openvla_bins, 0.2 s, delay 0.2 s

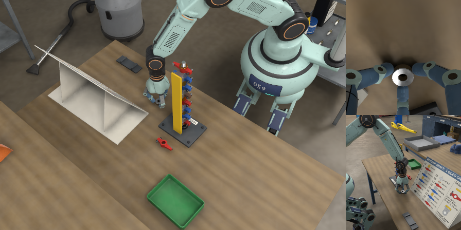R -59 -61 1486, 2 60 80, 99 12 -11, 32, tips 0 -25 146, 21 11 146, -21 11 147. Base. Camera 1171, -2 -59 -80

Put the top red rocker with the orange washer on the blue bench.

131 112 103 128 138 142 176 128 125 128 132 130 128 124 130 128 128 128 128
